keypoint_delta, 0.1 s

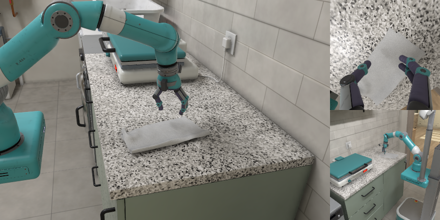R 37 419 825, 13 99 10, 92 -8 -38, 57, tips 0 -37 122, 10 35 123, -10 35 123. Camera 747, 2 46 89, 100 -4 0

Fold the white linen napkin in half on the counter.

R522502512513498517501498478t500500500i500500500m500500500
